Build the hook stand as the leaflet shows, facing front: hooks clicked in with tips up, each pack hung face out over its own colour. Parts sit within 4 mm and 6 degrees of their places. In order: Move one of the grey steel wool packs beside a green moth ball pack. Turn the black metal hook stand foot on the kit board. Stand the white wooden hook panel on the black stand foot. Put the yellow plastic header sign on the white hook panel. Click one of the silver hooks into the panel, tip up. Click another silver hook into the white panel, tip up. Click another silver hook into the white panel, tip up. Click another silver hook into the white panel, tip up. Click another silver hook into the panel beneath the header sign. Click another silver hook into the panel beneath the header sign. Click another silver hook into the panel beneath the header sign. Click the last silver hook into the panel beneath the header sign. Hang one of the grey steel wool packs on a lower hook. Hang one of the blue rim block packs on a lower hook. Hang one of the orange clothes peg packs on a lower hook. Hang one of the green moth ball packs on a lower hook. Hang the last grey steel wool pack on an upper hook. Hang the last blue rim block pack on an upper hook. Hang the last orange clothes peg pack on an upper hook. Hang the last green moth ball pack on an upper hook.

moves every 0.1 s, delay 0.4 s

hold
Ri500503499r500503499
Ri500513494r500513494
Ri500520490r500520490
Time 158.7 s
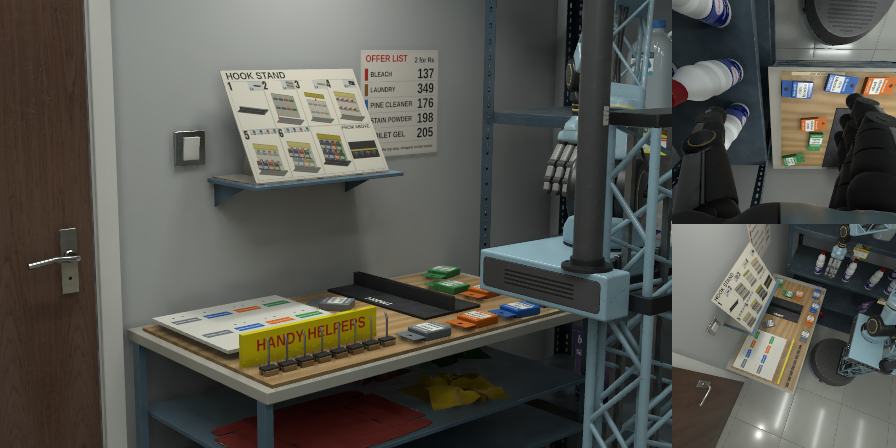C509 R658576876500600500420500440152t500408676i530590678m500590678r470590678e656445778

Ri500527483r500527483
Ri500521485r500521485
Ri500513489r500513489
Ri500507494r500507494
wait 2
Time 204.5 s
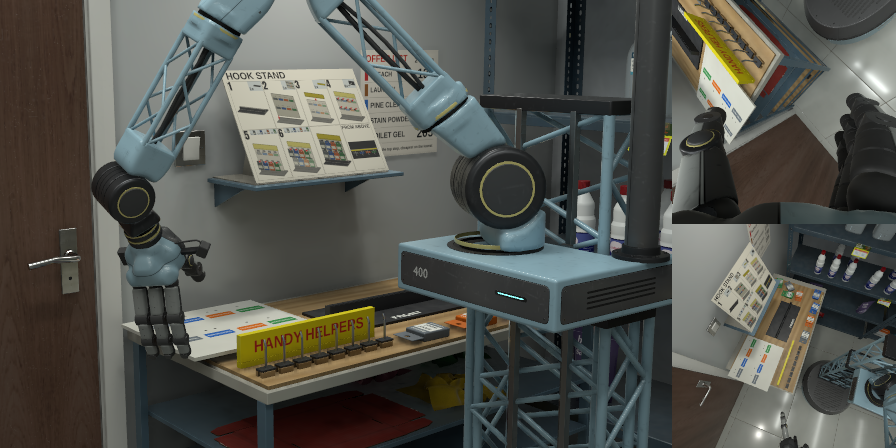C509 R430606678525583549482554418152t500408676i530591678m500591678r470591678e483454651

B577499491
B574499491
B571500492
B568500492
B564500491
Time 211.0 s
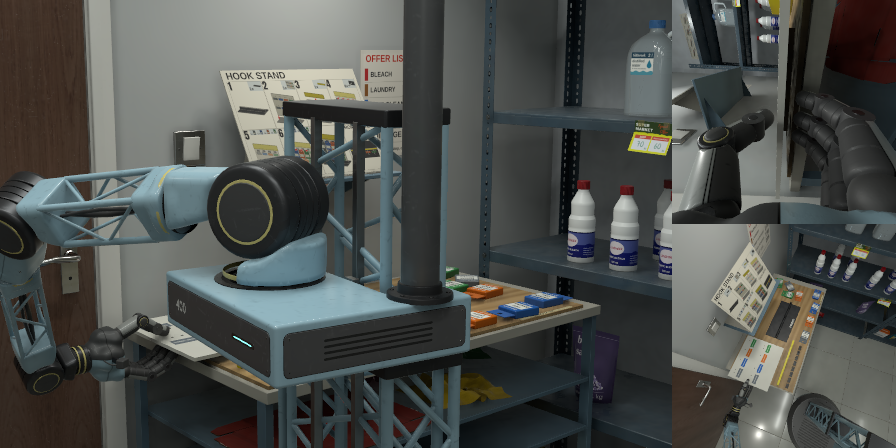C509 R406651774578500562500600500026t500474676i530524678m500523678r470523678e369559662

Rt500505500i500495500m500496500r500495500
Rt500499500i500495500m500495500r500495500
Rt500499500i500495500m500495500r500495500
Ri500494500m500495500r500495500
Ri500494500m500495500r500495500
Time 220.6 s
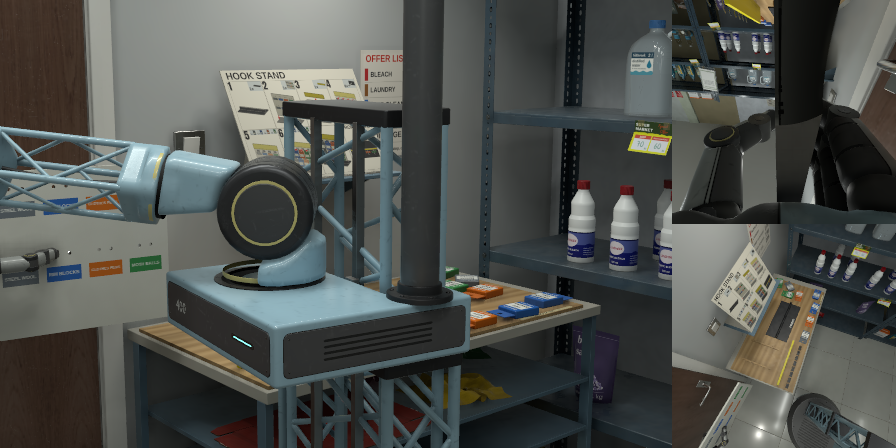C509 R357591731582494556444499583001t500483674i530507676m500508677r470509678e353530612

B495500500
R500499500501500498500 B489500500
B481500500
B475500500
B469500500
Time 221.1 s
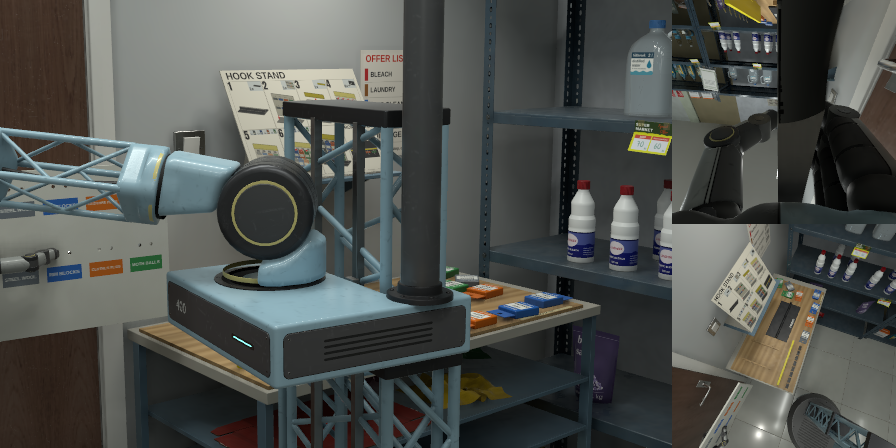C509 R358591731582493556444500583001t500483674i530507676m500508677r470509678e353530612

B463500501
B457500501
Ri500484493r500478489 B452500500
B447500500
B442500500
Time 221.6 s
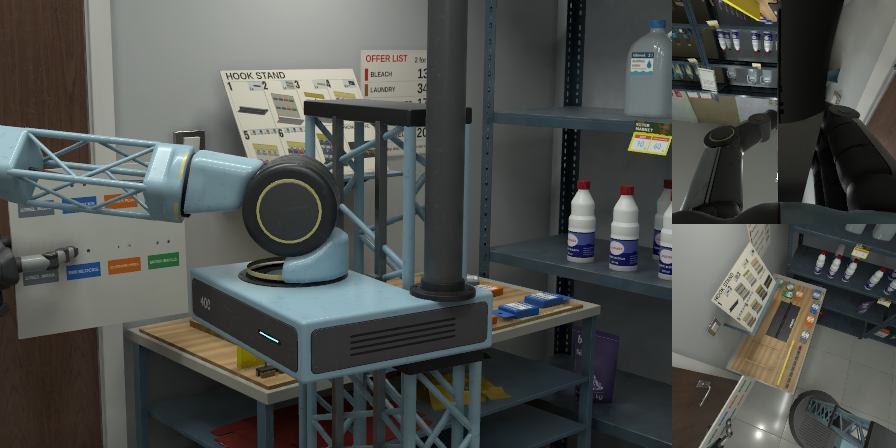C509 R366591736582493556444500583001t500483674i530507676m500508677r470509678e362531617

B437500500
B433500500
B430500500
B427500500
B424500500
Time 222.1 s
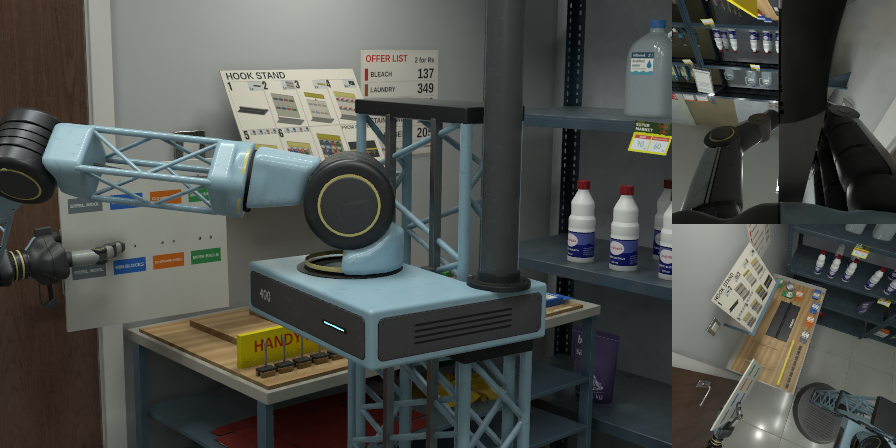C509 R389591750582493556444500583001t500483674i530507676m500508677r470509678e383531630

B422500500
B421500500
B420500500
B419500501
B419500501
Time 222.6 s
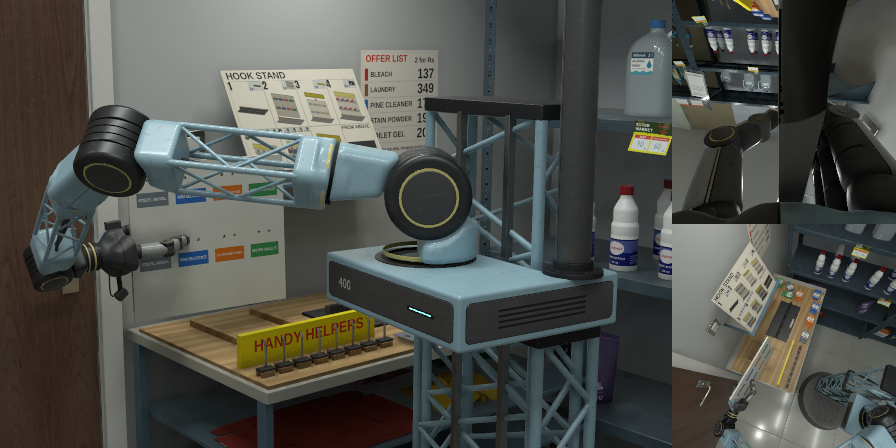C509 R420591768582493556444500583001t500483674i530507676m500508677r470509678e413531648

B420500500
B422500500
Rt500534480i500484493m500480490r500477488 B424500500
B426500500
B428500500
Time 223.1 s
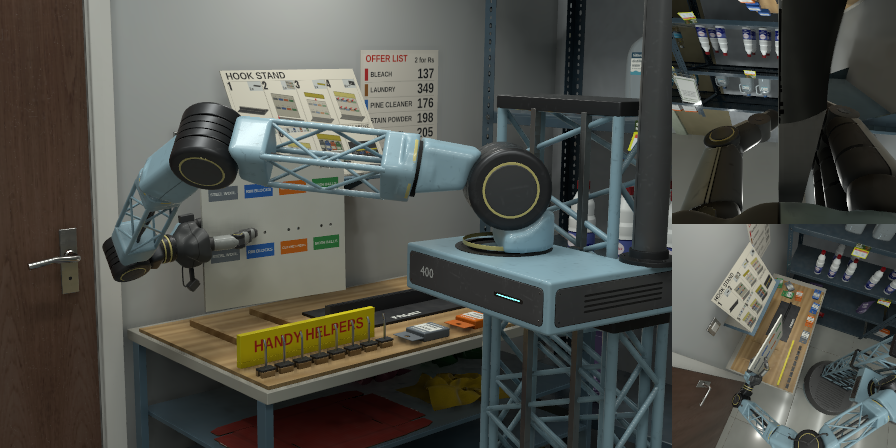C509 R455591789582493556443500582001t500483674i530507676m500508677r470509678e448531668

B431500500
B435500500
B439500500
B444500500
B449500500
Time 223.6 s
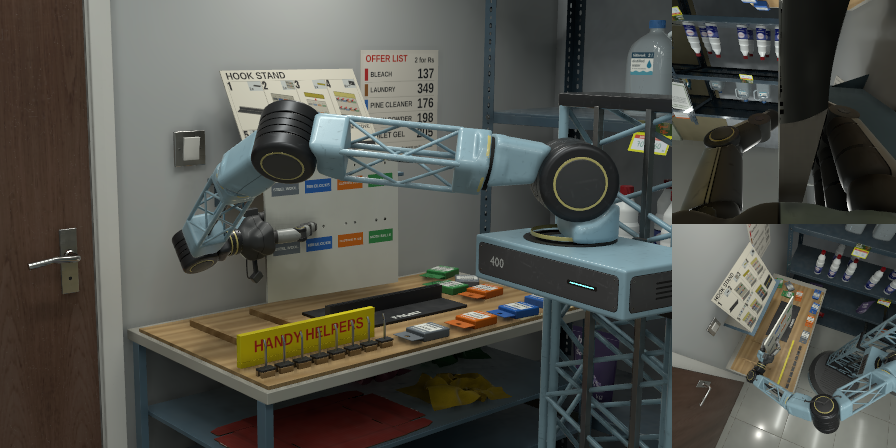C509 R487591808582493556443500582001t500483674i530507677m500508677r470508678e480531687

B455500500
B460500500
B466500500
B472500500
B478500500
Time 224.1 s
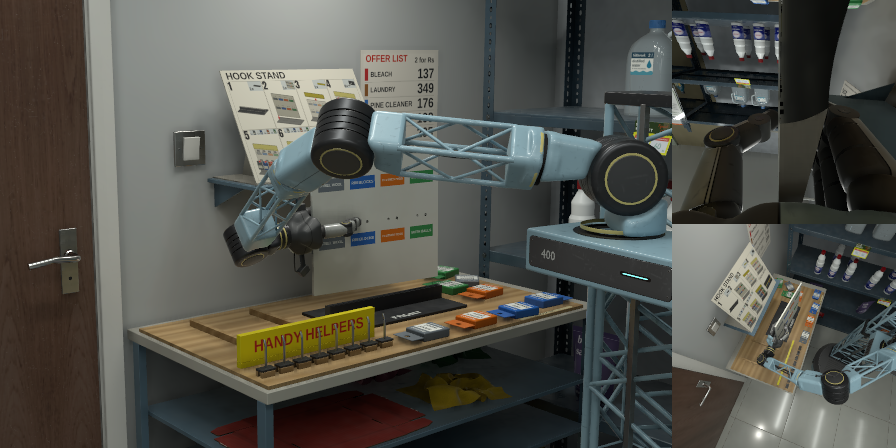C509 R512591823582493556443500582001t500483674i530507677m500508677r470508678e506531703

B485500500
B491500500
hold
hold
hold
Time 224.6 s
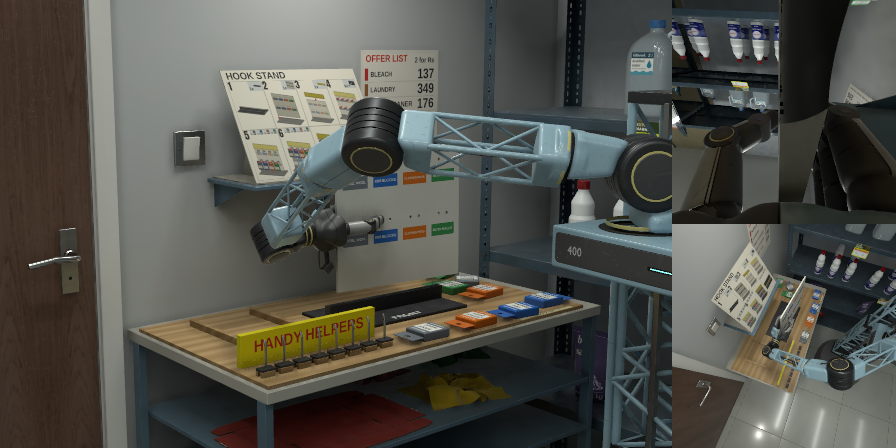C509 R524591830582493556443500582001t500483674i530507677m500508677r470508678e520531711

R495501509501498498500
R489503520502495498500i500485494r500477487
R484507529503493497500
R482509531503493497500
R487515522503495498500i500483492
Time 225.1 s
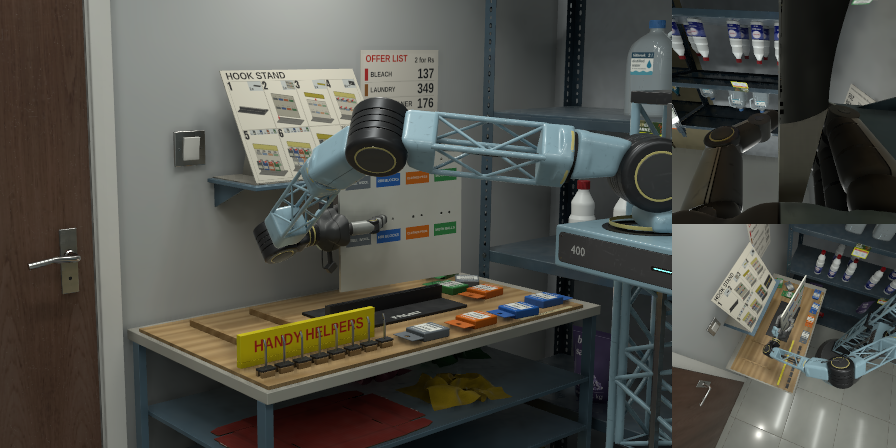C509 R525591831582493556443500582001t500483674i530507677m500508677r470508678e522531712

R493519512502496498500
R499515503
hold
hold
hold
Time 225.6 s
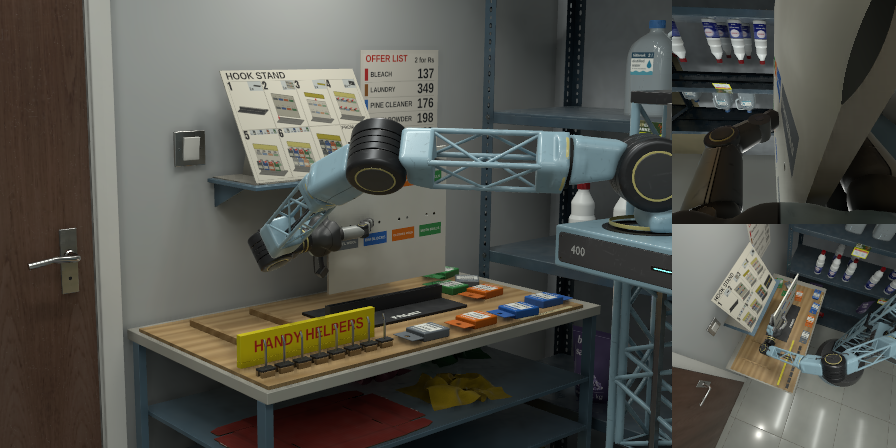C509 R518595843577490563437498577001t500484674i530508678m500508677r470508678e522541720

hold
hold
hold
hold
R501498499500498498500
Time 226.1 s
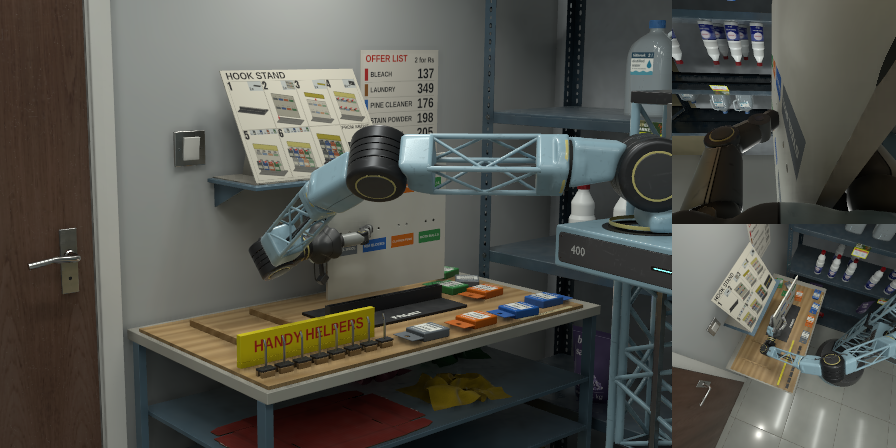C509 R518600844576489564435498576001t500484674i530508677m500508677r470508678e522544720

R501498499500496498500
R502498498500494497500
R502499499500494497500
hold
R500498499500499498500
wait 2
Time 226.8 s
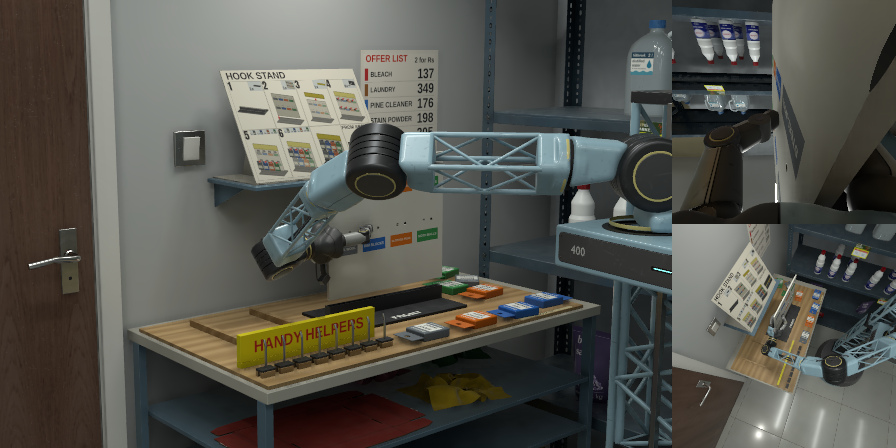C509 R518599844572488568431500573001t500484674i530508677m500508677r470508678e521543717

hold
R501504501
R501508502501499499500t500533482i500482492m500479489
R501509501
R501506498
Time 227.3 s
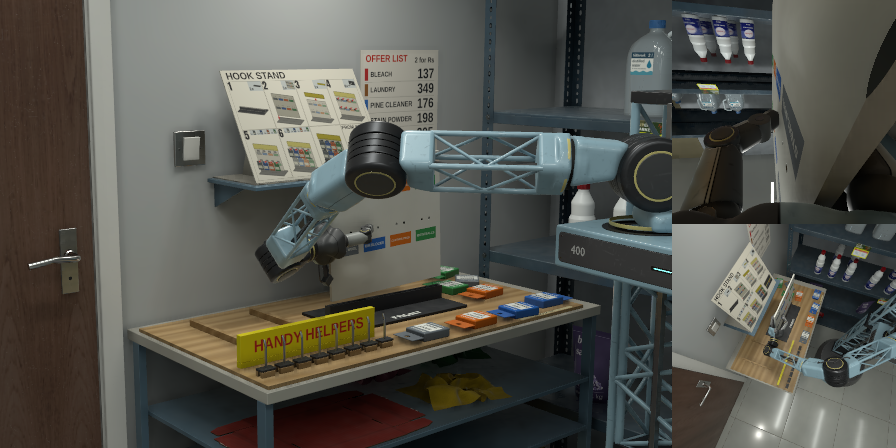C509 R518599844570488570429502571001t500484674i530508677m500508677r470508678e521542714

R499504496
R496503496
R495503498
R498503499500500500500
R502504501499500501500
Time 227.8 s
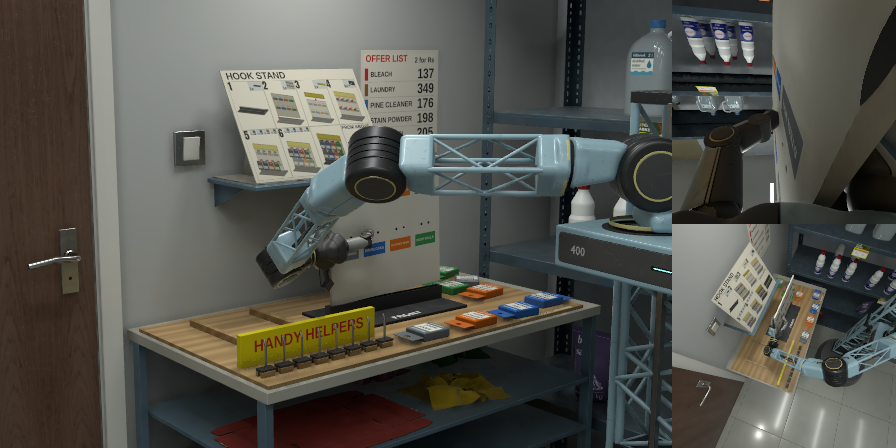C509 R518603844569488571429502570001t500484674i530508677m500508677r470508677e521544715

R503504502498500502500
R503503502
R501500501
hold
hold
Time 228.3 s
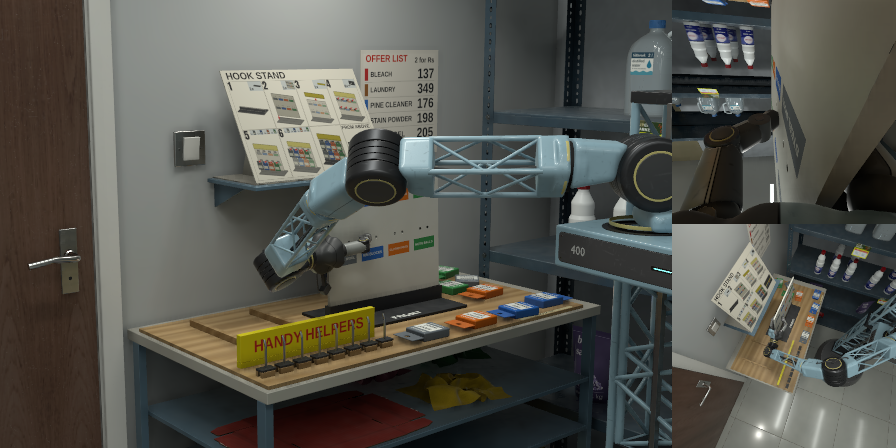C509 R517605843570489571429502570001t500484674i530508678m500508677r470508677e521545715

R500504499
R500510499
R500514500
R499513500
R500508499
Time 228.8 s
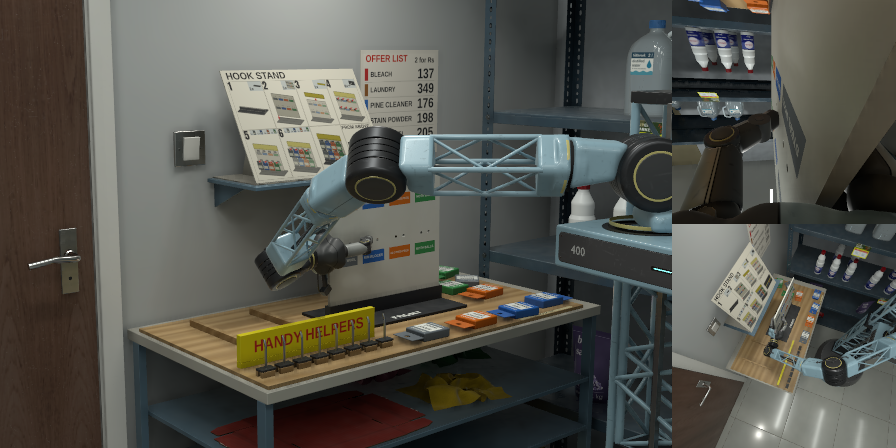C509 R518607844570492571429502570001t500484674i530508678m500508677r470508677e521545716

Rt500532482i500482491r500476486
hold
R499501499
hold
R499502499499502502500t500517492i500491496m500489495r500488494
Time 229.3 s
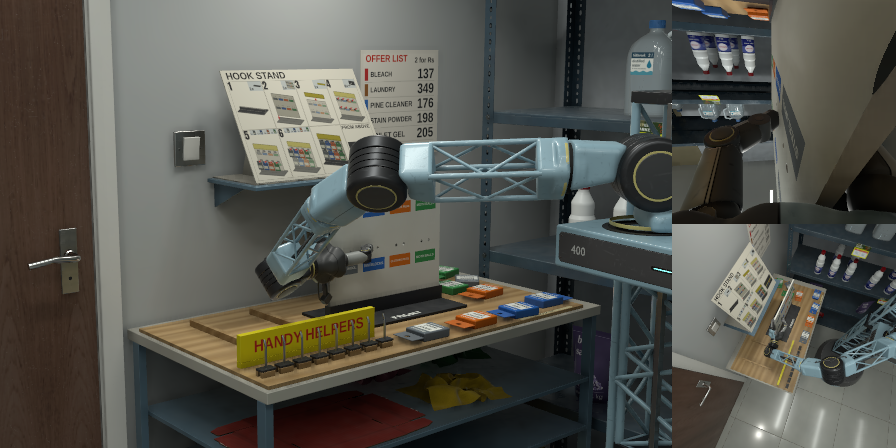C509 R518612844570492571429502570001t500484674i530508678m500508677r470508677e521549717

R499501498498506504500t500501500i500499500m500499500r500499500
R499500498497509505500t500499500i500501500m500501500r500501500
R500499498497510505500
R500499499497508504500t500500499i500500499m500501499r500501499
R501499500i500500499r500501499
R501499499499502501500t500496500i500504500m500505500r500505500
Rt500489500i500513499m500514500r500513500
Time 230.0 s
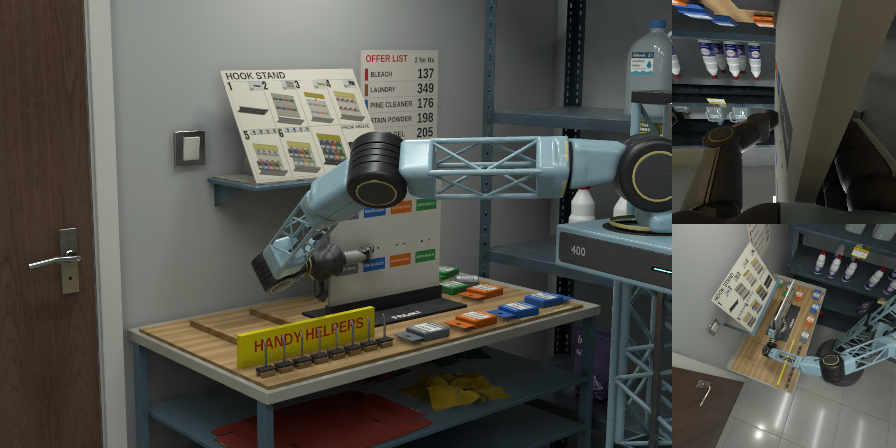C509 R518612843575497566433500575005t500481675i530509678m500509678r470509678e522547721

Rt500486501i500520499m500518500r500516501
R500500500t500490501i500514500m500513500
R496500497t500495501i500506501m500506501
R490499492t500499501
R481495485t500501500
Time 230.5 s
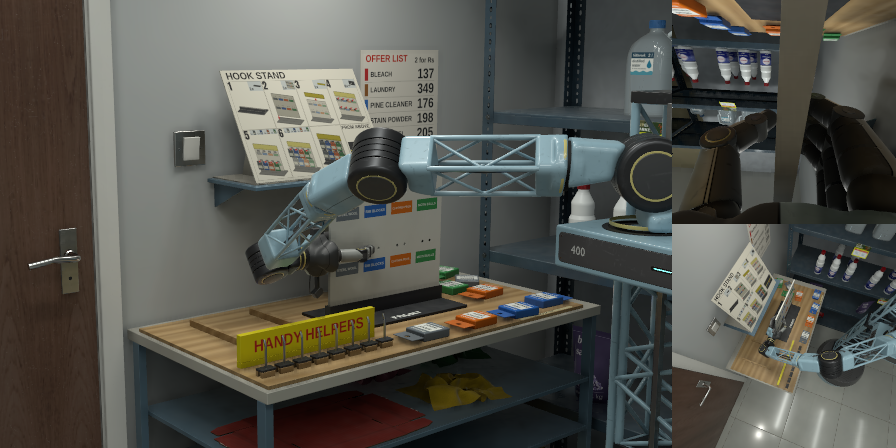C509 R518612843579502561439500579011t500479674i530513678m500513678r470513677e523546725

R473487479t500502500m500499500
R466480473t500502500
R460475469
R458475467499500501500t500502500i500497500m500496500r500497500
R460475467498500503500t500500501i500499500m500499500r500499500
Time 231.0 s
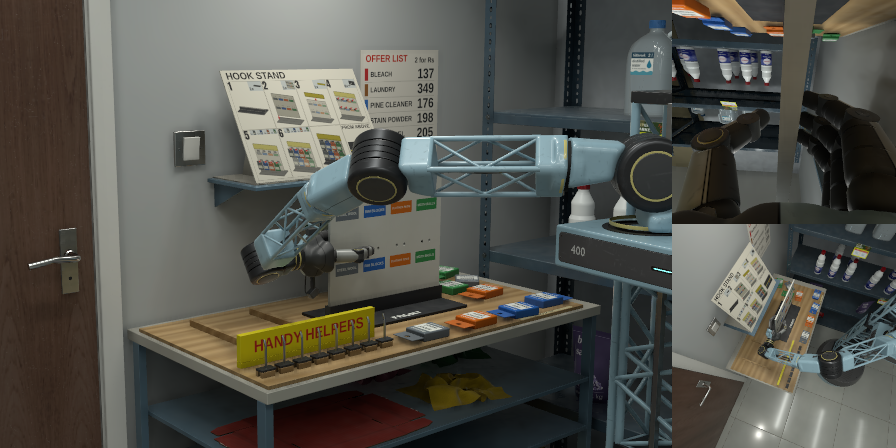C509 R514611840580502561439500580037t500468676i530528678m500528678r470527678e523547724

R467480470494499506500t500508498i500495499m500495499r500495499
R475486473488496510500t500501500i500499500m500498500r500499500
R483493476484494514500t500502500m500499500r500499500e502444484
R488497476483494515500t500510497i500495498m500494498r500494498
R491502476483495516500t500500501i500499500m500501500r500500501
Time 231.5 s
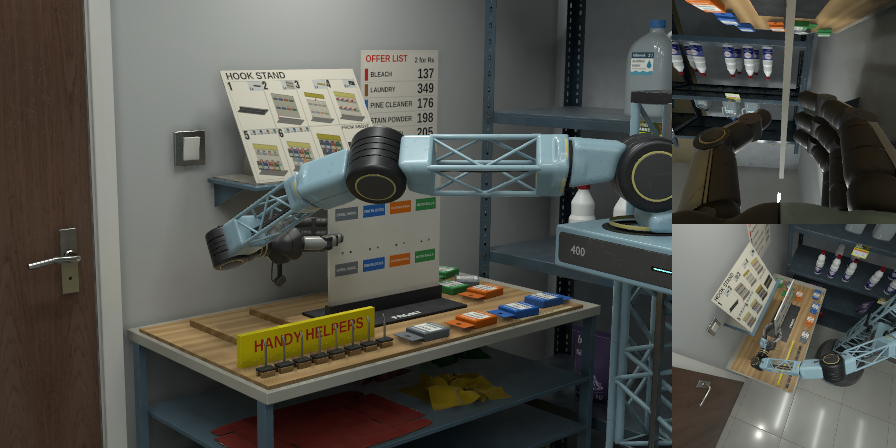C509 R495600825579504561439500579032t500470676i530526678m500526678r470526678e522544720

R493505475482495516500t500499501m500501501r500501501
R495507474482495516500m500503501
R497509473483496516500r500501500
R498512472483497517500
R500514472483498517500
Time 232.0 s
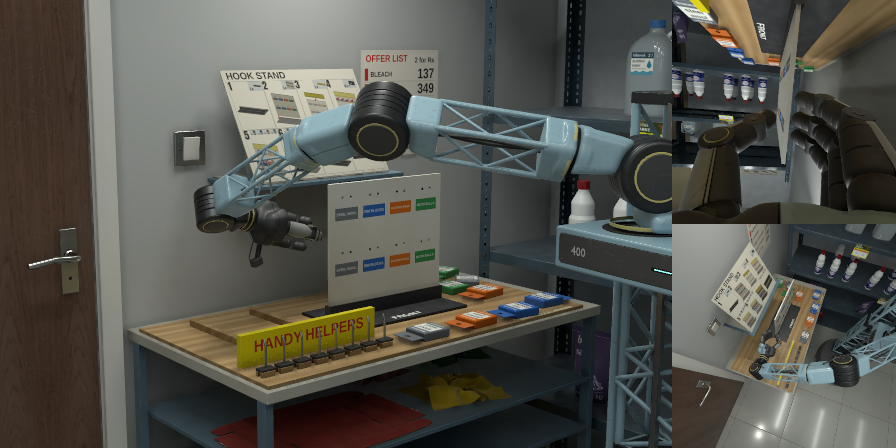C509 R485598812570536562432505573020t500478674i530522677m500521677r470521677e523521712

R502514471483498517500
R503516470483499517500
R503518470484500518500
R505519470484501519500
R507520469484502519500
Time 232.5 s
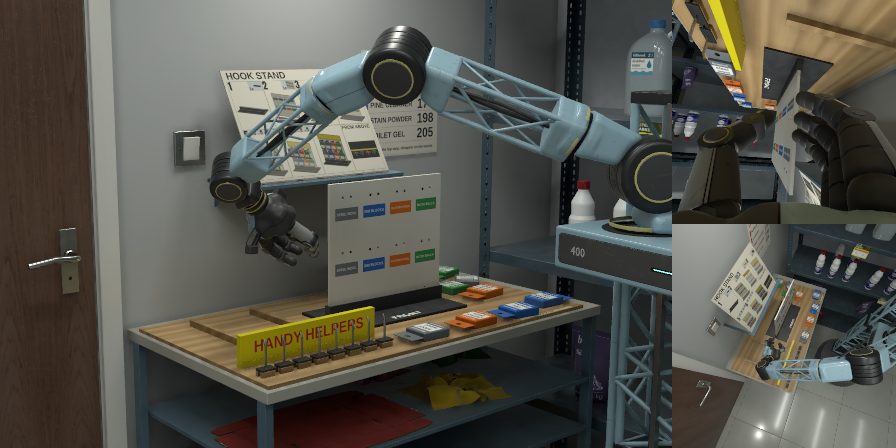C509 R483604798551569551426505567026t500475676i530524678m500524678r470524678e531495709

R508521469485504519500
R508523471486506520500
R508524473487508521500
R508523478488508519500
R507522485490508516500
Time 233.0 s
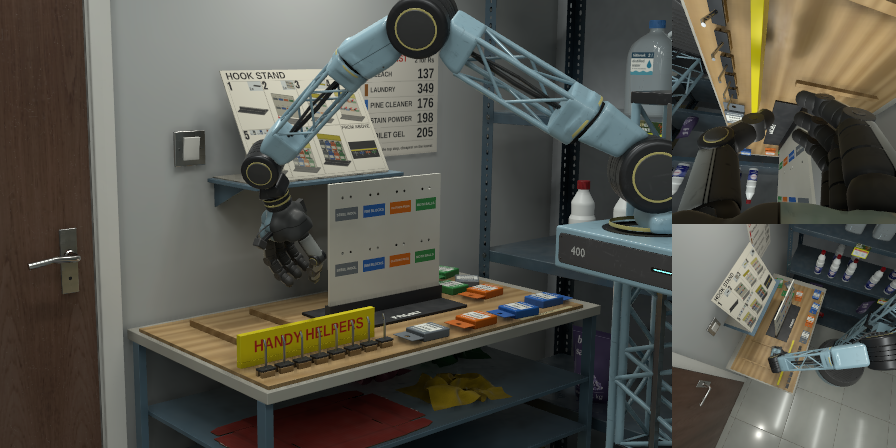C509 R484614782526592530425500566026t500474676i530524678m500524678r470524678e543476714

R504517492493507511500
R502510497496504506500
R501502500498501502500
hold
R500500501
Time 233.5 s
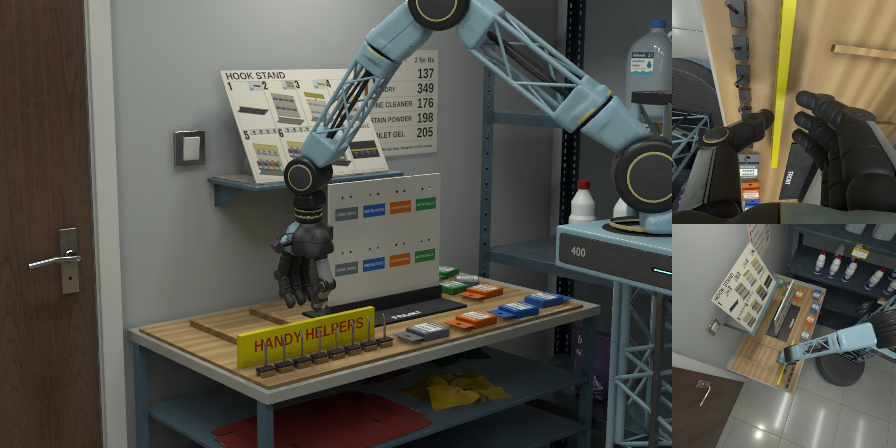C509 R487625769497599510435490575026t500474676i530524678m500524678r470524678e552466725

hold
hold
hold
R501501501
hold
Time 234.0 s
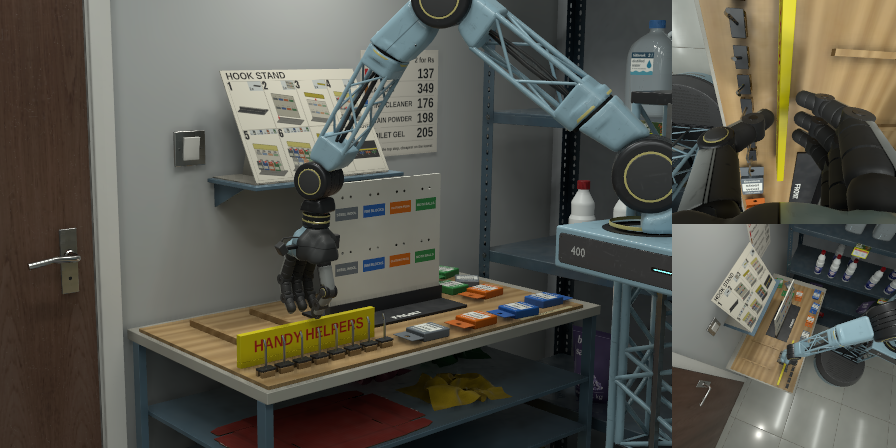C509 R488627768492599507438490578026t500474676i530524678m500524678r470524678e554466729

hold
hold
R500510501
R499520502t500502500i500499500m500498500r500498500
R499527503500500499500t500505500i500496500m500495500r500495500
R498525502m500495500r500495500
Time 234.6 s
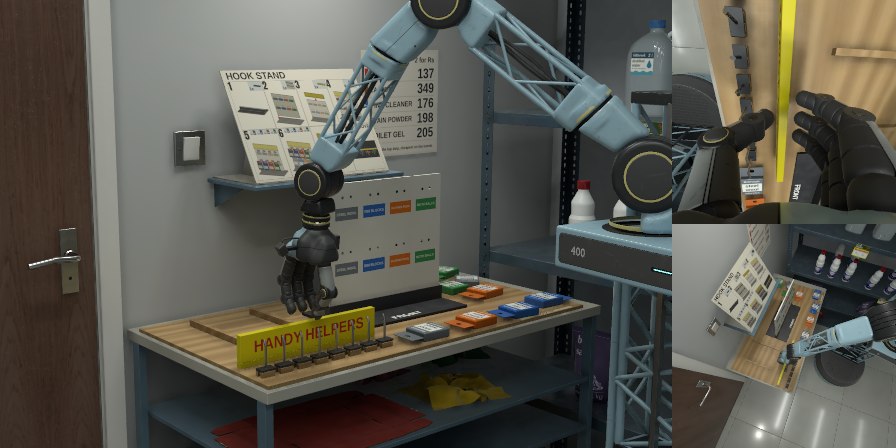C509 R488628769492599507438490578026t500474676i530524678m500524678r470524678e554466730

R499516501t500505500i500496500m500495500r500495500
Rt500505500i500496500m500495500r500495500
Rt500505500i500496500m500495500r500495500
Rt500502500i500496500m500495500r500494500
Rt500499500i500496501m500500499r500500499
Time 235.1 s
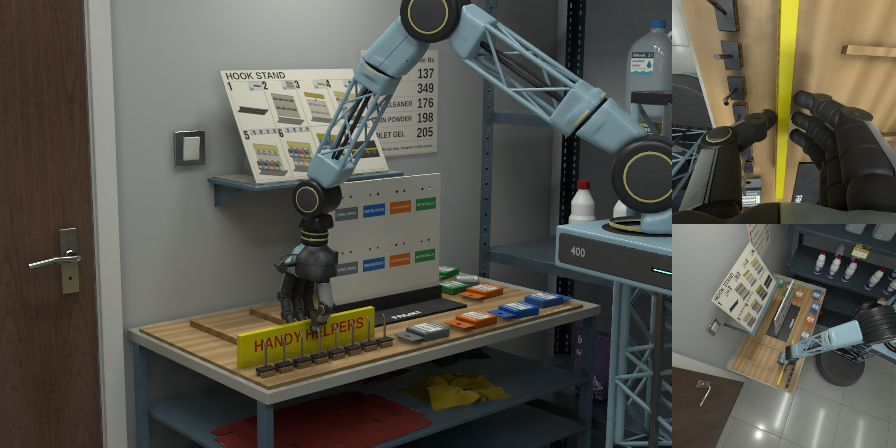C509 R487636770493600507438491578019t500478676i530521678m500520678r470520678e549472732

Ri500495500
Rt500508497i500499499m500496499r500496498
R501499500t500514495i500497498m500493498r500492498
R501492500t500518493i500495497m500491498r500490498
R501481500i500493497m500491497r500491497
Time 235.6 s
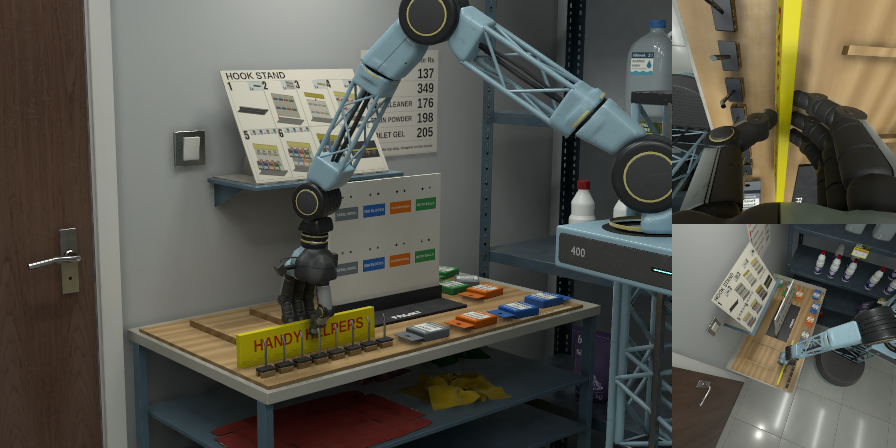C509 R487638770493600507438491578013t500480677i530516678m500516678r470516679e549473732

R501465499500499502500
R504451500
R510441503499496502500
R515438507499494502500
R521440516499494502500
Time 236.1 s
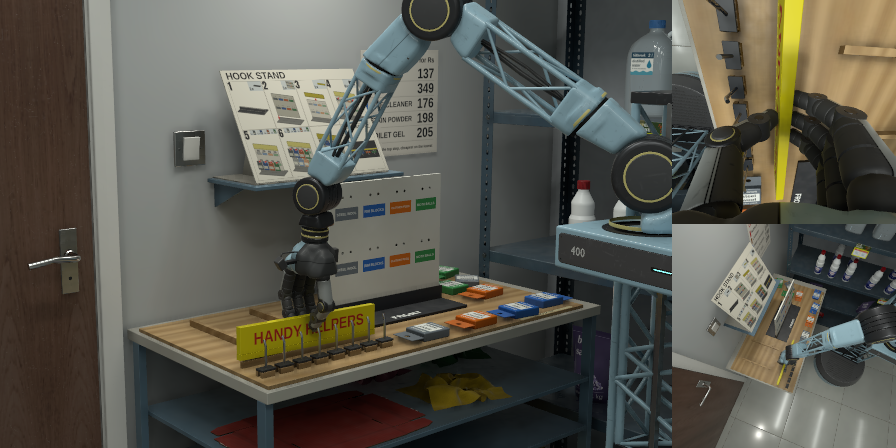C509 R487633770493600507438490578010t500482676i530515678m500515678r470515678e550471732

R524443524500496501500e544465508
R527448531501498501500
R527451536502500502500
R528455540502502502500
R527457543502502502500
